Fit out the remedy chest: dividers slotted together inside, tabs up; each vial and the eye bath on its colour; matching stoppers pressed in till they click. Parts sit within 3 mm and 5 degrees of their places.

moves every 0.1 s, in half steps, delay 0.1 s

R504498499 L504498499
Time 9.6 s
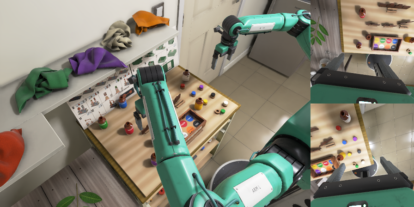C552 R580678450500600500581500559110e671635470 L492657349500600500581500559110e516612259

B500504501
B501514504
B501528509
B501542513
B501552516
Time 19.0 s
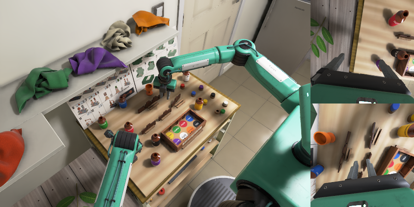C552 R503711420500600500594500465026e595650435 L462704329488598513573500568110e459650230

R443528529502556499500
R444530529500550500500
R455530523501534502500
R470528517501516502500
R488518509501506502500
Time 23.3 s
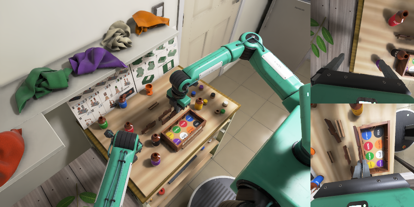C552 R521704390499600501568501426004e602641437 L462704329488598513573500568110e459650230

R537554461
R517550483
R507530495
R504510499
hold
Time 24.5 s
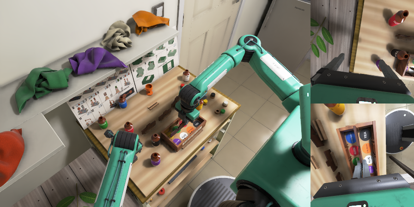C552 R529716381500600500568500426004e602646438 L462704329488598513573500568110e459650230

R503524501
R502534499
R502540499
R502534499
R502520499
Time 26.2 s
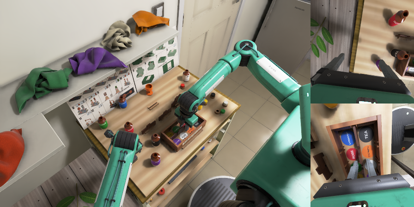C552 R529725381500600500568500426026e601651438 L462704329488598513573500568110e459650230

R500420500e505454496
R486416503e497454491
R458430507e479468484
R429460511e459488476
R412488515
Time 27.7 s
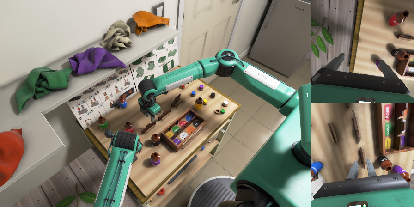C552 R485713388500600500568500426026e574650418 L462704329488598513573500568110e459649230

R502498499
hold
hold
hold
R503520501
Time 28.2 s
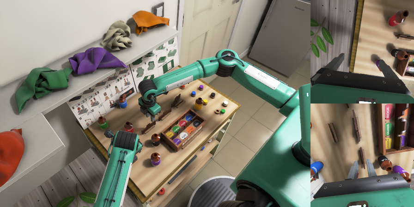C552 R485714388500600500568500426026e573650418 L462704329488598513573500568110e459650230

R502544499
R502560499
R502562499
R504552501
R504536499499500503474
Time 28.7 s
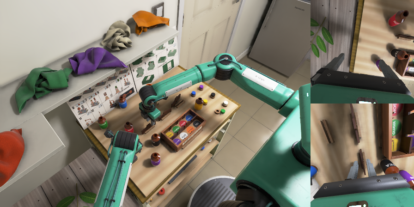C552 R485727388500600500568500426026e573658418 L462704329488598513573500568110e459650230

R503518501
hold
hold
R504496499
R504478499
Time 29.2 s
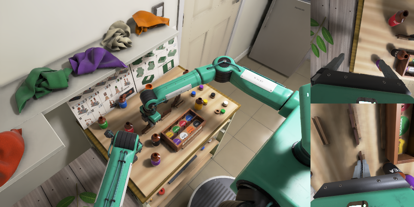C552 R485730388499600500568500426004e573659418 L462704329488598513573500568110e459650230

R504454499500498500500
R506432498500482500500
R511424496500464500500
R519426493500452500500
R526436489500444500500
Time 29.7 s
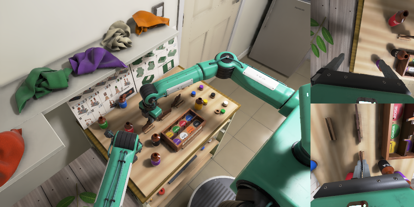C552 R486718388499600500577500436004e574653419 L462704329488598513573500568110e459650230

R536448483500440500500
R544456480500438500500
R554468478500438500500
R558480479500440500500e530488523
R563494479499440498500e530494523
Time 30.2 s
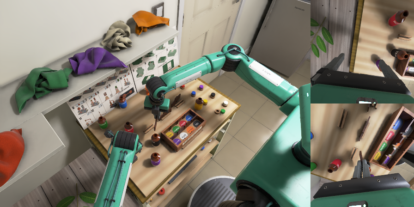C552 R495705384499600500599501485004e580647424 L462704329488598513573500568110e459650230

R563504479499440498500
R563510479500438500500
R561512480500438500500
R552516479500440500500
R539522479499444498500
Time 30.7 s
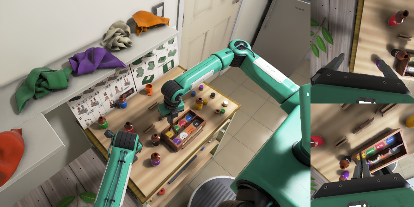C552 R513707378499600500589501546004e590647431 L462704329488598513573500568110e459649230

R522534485499458498500
R508544493500476500500
R502530499
R502510499500498500500
hold
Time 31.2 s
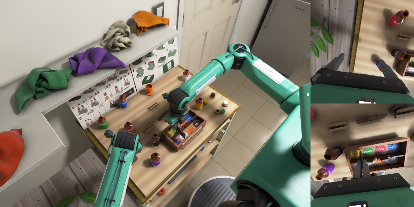C552 R516715375500600500574500568004e590652432 L462704329488598513573500568110e459649230

hold
hold
R502504499
R502510499
R502516499
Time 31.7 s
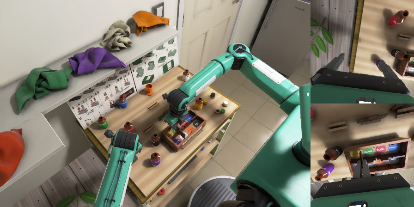C552 R516716375500600500573500568004e590652432 L462704329488598513573500568110e459649230

R503522501
R504534501
R504542499
R502538499
R503526501
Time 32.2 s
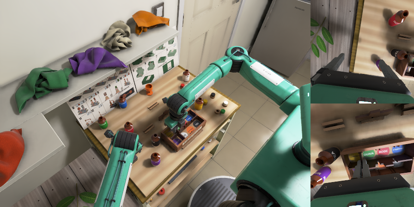C552 R516724375500600500573500568004e589657432 L462704329488598513573500568110e459649230

hold
R504506499
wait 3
R504502499500500500522
hold
hold
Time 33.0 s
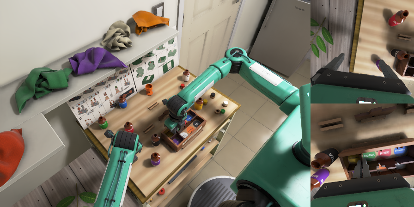C552 R516726375500600500573500568013e589658432 L462704329488598513573500568110e459649230

hold
R503484501
R501462502
R501440504500508500500e502466499
R502426506500522500500e504456499
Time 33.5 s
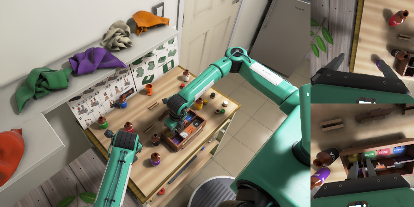C552 R516723375500600500573500568026e589657432 L462704329488598513573500568110e459649230

R498428511501538502500e509456501
R497442522500552500500
R495460534500560500500
R491480546500562500500
R491498550500562500500
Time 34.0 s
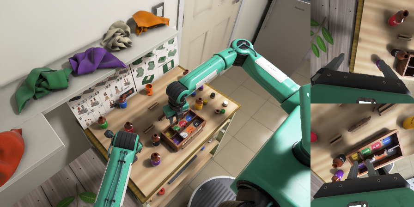C552 R515707381500600500595500531026e593646433 L462704329488598513573500568110e459650230

R491510552500562500500
R491518550500560500500
R491522550501560502500
R491522550501562502500
R492522548500562500500
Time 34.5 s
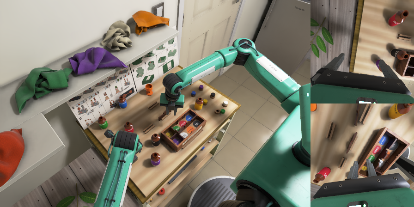C552 R512710393500600500598500480026e595648435 L462704329488598513573500568110e459650230

R492524548500560500500
R492526548500560500500
R493528545502552499500
R495530538502534499500e496514499
R496526525501518502500e496512499
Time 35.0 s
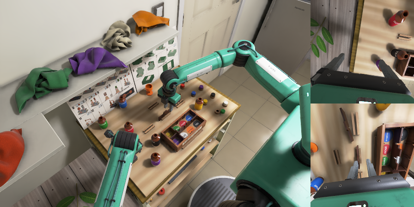C552 R509718407500600500571500430026e597652436 L462704329488598513573500568110e459649230

R500512511e500506500
hold
R502496499
hold
hold
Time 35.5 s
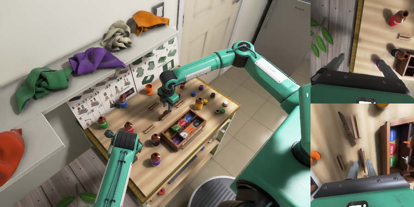C552 R508721410499600500568500426026e597653436 L462704329488598513573500568110e459650229

R502522499
R502542499
R504546499
R503534501500500500474
R502518499
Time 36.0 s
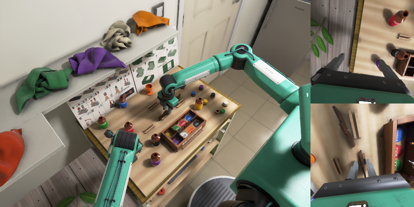C552 R508729410500600500568500426016e596658436 L462704329488598513573500568110e459650230

R502504499
hold
R504496501
R504478501
R506458498500498500500
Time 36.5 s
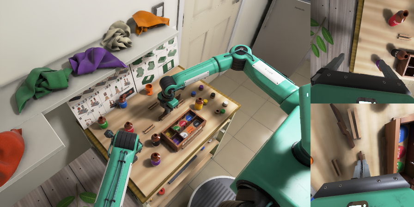C552 R508730410500600500568500426004e596658436 L462704329488598513573500568110e459650230

R516444490500482500500
R528440483500464500500
R536446481500450500500
R537456478500444500500
R535464474500440500500
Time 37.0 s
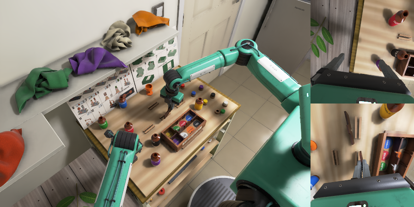C552 R514715406499600500588501453004e602651438 L462704329488598513573500568110e459650230

R535466472500440500500
R534472466499440498500e510486503
R532478461499440498500e504486501
R526486454500440500500
R525494451500440500500
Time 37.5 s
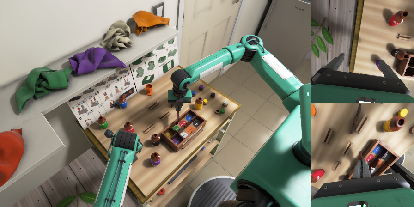C552 R522709396500600500600500508004e605647439 L462704329488598513573500568110e459649230

R521498448500440500500
R518500451500440500500
R513500461500440500500
R507504472500444500500
R503522486499458498500
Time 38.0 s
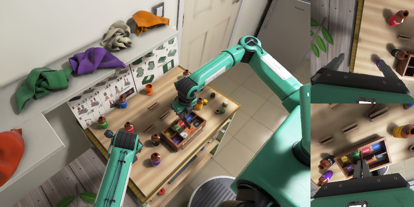C552 R526709385500600501584500555004e603648438 L462704329488598513573500568110e459649230

R502538495499474498500
R503528501
R503508501501498502500
hold
hold
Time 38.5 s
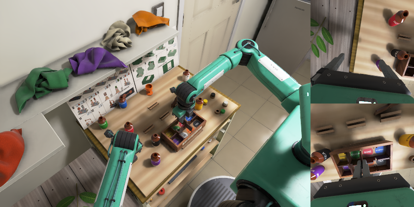C552 R526715384500600501574500568004e601652438 L462704329488598513573500568110e459649230

hold
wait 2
R504506499
R504512499498500501500
R502518499
R503524501
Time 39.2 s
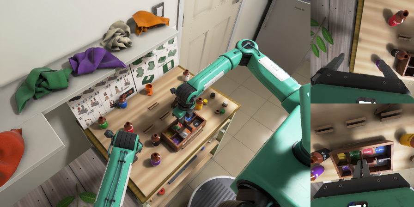C552 R526716384500600500574500568004e601653438 L462704329488598513573500568110e459649230

R502534499e492512496
R502542499
R503536501
R503524501
R503514501
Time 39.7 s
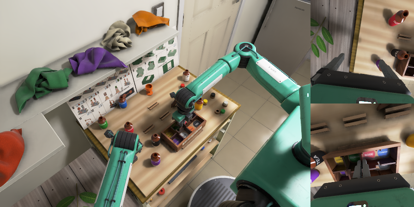C552 R526724384500600500574500568004e601656438 L462704329488598513573500568110e459650230

hold
hold
hold
hold
R503504501500500500522
hold
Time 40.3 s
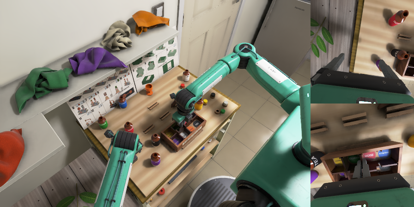C552 R526726384500600500574500568006e601657438 L462704329488598513573500568110e459650230

hold
hold
R504486499
R502466499
R501442502500504500500
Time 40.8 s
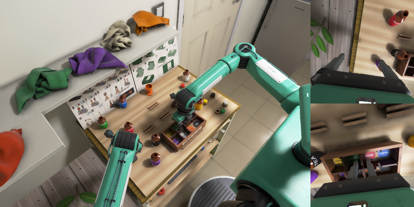C552 R526725384500600500574500568026e601657438 L462704329488598513573500568110e459650230

R502422506500514500500
R502418518500528500500
R502430535500542500500
R501456555500554500500
R500484570500558500500
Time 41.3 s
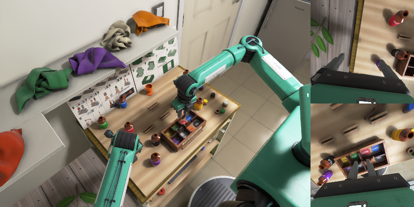C552 R526707390500600500588500548026e604648439 L462704329488598513573500568110e459650230

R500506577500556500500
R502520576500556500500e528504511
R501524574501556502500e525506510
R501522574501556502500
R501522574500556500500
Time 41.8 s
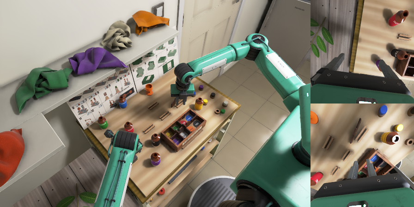C552 R525710412499600500600501492026e613648443 L462704329488598513573500568110e459650229

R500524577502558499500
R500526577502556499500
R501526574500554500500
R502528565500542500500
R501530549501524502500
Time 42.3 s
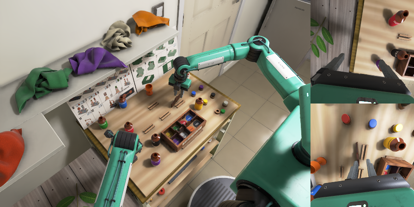C552 R525717430500600499586500448026e616652444 L462704329488598513573500568110e459650229

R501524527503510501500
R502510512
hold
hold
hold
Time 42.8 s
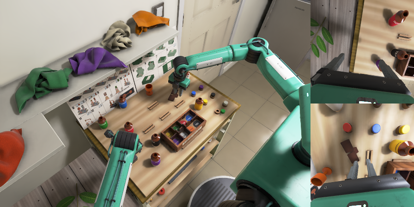C552 R524721435500600500582501442026e617654444 L462704329488598513573500568110e459650229

hold
R500490513500496500522
R500484528500492500500
R498486552500484500500
R495496568500474500500
R496512570500474500500
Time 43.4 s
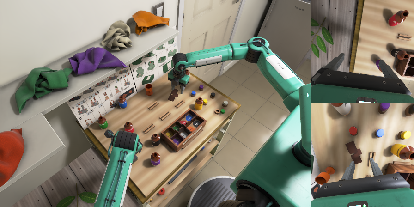C552 R523719443500600500586500450048e616654444 L462704329488598513573500568110e459650229

R498526558500478500500
R500530534
R501524515501496502500
R501512504
hold
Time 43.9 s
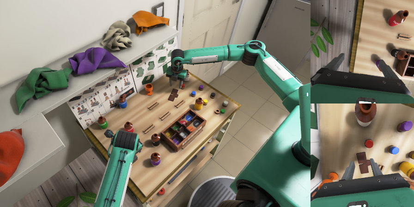C552 R522724453500600500592500461048e615658444 L462704329488598513573500568110e459650229

R504498499500500500500
hold
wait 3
R501516502
R501534502
R501544502
